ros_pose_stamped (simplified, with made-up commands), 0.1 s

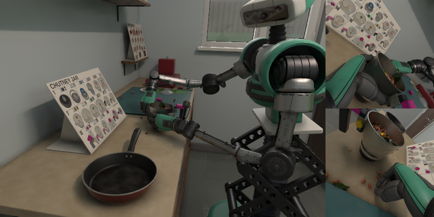R 582 -145 818, 0 0 -100, 3 100 0, 0, tips 15 38 124, 16 56 126, 6 44 74, -10 40 66, -21 39 59. L 505 -40 875, 23 -97 -8, -97 -23 0, 96, tips 12 8 124, 21 -112 120, 3 -107 125, -13 -103 122, -28 -101 104. Base. Camera 342 967 1244, 15 -94 -32, -99 -17 3
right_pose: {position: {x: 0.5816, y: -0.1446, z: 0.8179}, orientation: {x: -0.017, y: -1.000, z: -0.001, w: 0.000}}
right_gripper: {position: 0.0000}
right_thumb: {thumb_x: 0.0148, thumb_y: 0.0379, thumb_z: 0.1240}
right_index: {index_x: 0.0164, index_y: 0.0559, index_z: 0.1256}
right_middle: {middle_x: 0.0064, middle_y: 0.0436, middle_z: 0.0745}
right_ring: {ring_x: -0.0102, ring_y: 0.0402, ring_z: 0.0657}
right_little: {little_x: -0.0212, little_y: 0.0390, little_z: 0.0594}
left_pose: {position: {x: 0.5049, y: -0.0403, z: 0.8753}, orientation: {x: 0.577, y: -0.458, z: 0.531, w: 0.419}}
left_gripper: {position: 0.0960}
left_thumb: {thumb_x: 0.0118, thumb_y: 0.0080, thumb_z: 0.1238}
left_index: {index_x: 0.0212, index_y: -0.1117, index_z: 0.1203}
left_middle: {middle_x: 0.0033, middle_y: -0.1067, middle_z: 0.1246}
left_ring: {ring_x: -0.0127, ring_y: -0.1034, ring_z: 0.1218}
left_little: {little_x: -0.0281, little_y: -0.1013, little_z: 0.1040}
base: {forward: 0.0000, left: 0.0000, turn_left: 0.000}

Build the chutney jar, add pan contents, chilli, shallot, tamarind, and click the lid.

right_pose: {position: {x: 0.5812, y: -0.1446, z: 0.8183}, orientation: {x: -0.017, y: -1.000, z: -0.001, w: 0.000}}
right_thumb: {thumb_x: 0.0145, thumb_y: 0.0371, thumb_z: 0.1241}
right_index: {index_x: 0.0164, index_y: 0.0558, index_z: 0.1256}
right_middle: {middle_x: 0.0064, middle_y: 0.0436, middle_z: 0.0746}
right_ring: {ring_x: -0.0103, ring_y: 0.0401, ring_z: 0.0657}
right_little: {little_x: -0.0208, little_y: 0.0390, little_z: 0.0594}
left_pose: {position: {x: 0.5045, y: -0.0401, z: 0.8767}, orientation: {x: 0.577, y: -0.458, z: 0.531, w: 0.419}}
left_gripper: {position: 0.0869}
left_thumb: {thumb_x: 0.0153, thumb_y: -0.0260, thumb_z: 0.1268}
left_index: {index_x: 0.0209, index_y: -0.0941, index_z: 0.1254}
left_middle: {middle_x: 0.0045, middle_y: -0.0911, middle_z: 0.1251}
left_ring: {ring_x: -0.0119, ring_y: -0.0987, ring_z: 0.1228}
left_little: {little_x: -0.0282, little_y: -0.1011, little_z: 0.1045}
